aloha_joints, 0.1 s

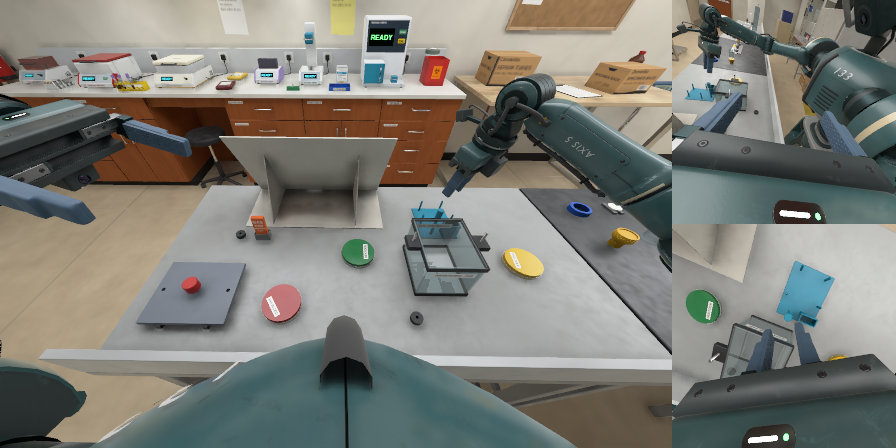R joints 75 46 -60 86 -102 96 1, 551 -263 179, 17 12 -98, 58 -82 0, 30. L joints 28 53 10 118 -36 89 -36, 298 209 375, -20 -96 -19, -98 19 3, 110. Torso joints 467. Base. Camera 110 2 497, 70 2 -71, 3 -100 0
[0.484, 0.918, 0.181, 2.063, -0.627, 1.561, -0.635, 1.00, 1.312, 0.803, -1.051, 1.509, -1.780, 1.678, 0.009, 0.27, 0.467, 0.000, 0.000, 0.000]

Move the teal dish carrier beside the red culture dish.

[0.482, 0.918, 0.182, 2.063, -0.626, 1.562, -0.636, 1.00, 1.263, 0.818, -1.064, 1.518, -1.814, 1.626, 0.066, 0.27, 0.467, 0.000, 0.000, 0.000]
